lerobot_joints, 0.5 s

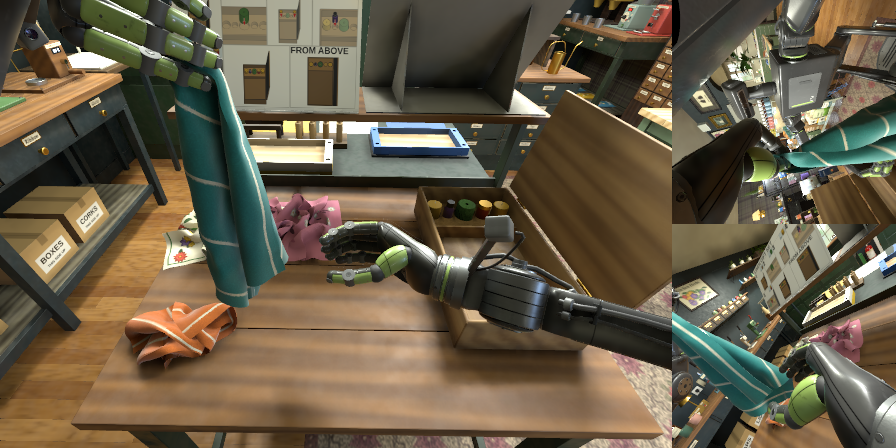R joints 62 57 -75 129 28 -12 130, 402 14 228, -16 98 -14, 99 16 0, 46, tips 15 16 124, 21 77 125, 4 77 125, -12 77 122, -27 79 110. L joints 98 32 -46 68 151 -112 -116, 405 134 465, 7 -85 -52, 100 8 0, 0, tips 12 -48 124, 22 -53 126, 1 -50 127, -13 -47 122, -28 -49 109. Torso joints 356. Base. Head 0 40. Camera 108 14 538, 76 -1 -65, 0 -100 1
{"right_j1.pos": 61.6, "right_j2.pos": 56.8, "right_j3.pos": -74.9, "right_j4.pos": 129.3, "right_j5.pos": 27.6, "right_j6.pos": -11.8, "right_j7.pos": 130.3, "right_grip.pos": 48, "right_thumb_x.pos": 15.3, "right_thumb_y.pos": 16.1, "right_thumb_z.pos": 123.9, "right_index_x.pos": 21.3, "right_index_y.pos": 77.0, "right_index_z.pos": 125.2, "right_middle_x.pos": 4.3, "right_middle_y.pos": 76.9, "right_middle_z.pos": 125.1, "right_ring_x.pos": -12.2, "right_ring_y.pos": 77.1, "right_ring_z.pos": 121.7, "right_little_x.pos": -27.3, "right_little_y.pos": 79.0, "right_little_z.pos": 109.5, "left_j1.pos": 98.5, "left_j2.pos": 32.2, "left_j3.pos": -45.8, "left_j4.pos": 67.5, "left_j5.pos": 151.1, "left_j6.pos": -111.5, "left_j7.pos": -115.9, "left_grip.pos": 0, "left_thumb_x.pos": 12.1, "left_thumb_y.pos": -47.9, "left_thumb_z.pos": 123.8, "left_index_x.pos": 21.6, "left_index_y.pos": -52.8, "left_index_z.pos": 126.4, "left_middle_x.pos": 1.4, "left_middle_y.pos": -49.9, "left_middle_z.pos": 126.7, "left_ring_x.pos": -12.9, "left_ring_y.pos": -47.2, "left_ring_z.pos": 121.9, "left_little_x.pos": -27.8, "left_little_y.pos": -48.6, "left_little_z.pos": 109.1, "t1.pos": 356.1, "forward.pos": 0.0, "left.pos": 0.0, "turn_left.pos": 0.0, "pan.pos": 0.0, "tilt.pos": 40.1}

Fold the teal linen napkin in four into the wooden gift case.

{"right_j1.pos": 61.6, "right_j2.pos": 56.8, "right_j3.pos": -74.9, "right_j4.pos": 129.3, "right_j5.pos": 27.6, "right_j6.pos": -11.8, "right_j7.pos": 130.3, "right_grip.pos": 48, "right_thumb_x.pos": 15.4, "right_thumb_y.pos": 16.2, "right_thumb_z.pos": 123.9, "right_index_x.pos": 21.1, "right_index_y.pos": 77.8, "right_index_z.pos": 125.1, "right_middle_x.pos": 4.1, "right_middle_y.pos": 77.5, "right_middle_z.pos": 124.9, "right_ring_x.pos": -12.2, "right_ring_y.pos": 77.1, "right_ring_z.pos": 121.6, "right_little_x.pos": -27.2, "right_little_y.pos": 79.2, "right_little_z.pos": 109.5, "left_j1.pos": 98.5, "left_j2.pos": 32.2, "left_j3.pos": -45.8, "left_j4.pos": 67.5, "left_j5.pos": 151.1, "left_j6.pos": -111.6, "left_j7.pos": -115.9, "left_grip.pos": 0, "left_thumb_x.pos": 18.6, "left_thumb_y.pos": -75.8, "left_thumb_z.pos": 109.9, "left_index_x.pos": 19.0, "left_index_y.pos": -32.0, "left_index_z.pos": 117.1, "left_middle_x.pos": 4.8, "left_middle_y.pos": -38.7, "left_middle_z.pos": 120.3, "left_ring_x.pos": -12.8, "left_ring_y.pos": -47.1, "left_ring_z.pos": 121.9, "left_little_x.pos": -27.7, "left_little_y.pos": -48.5, "left_little_z.pos": 109.1, "t1.pos": 356.1, "forward.pos": -0.1, "left.pos": 0.0, "turn_left.pos": 0.0, "pan.pos": 0.0, "tilt.pos": 40.1}
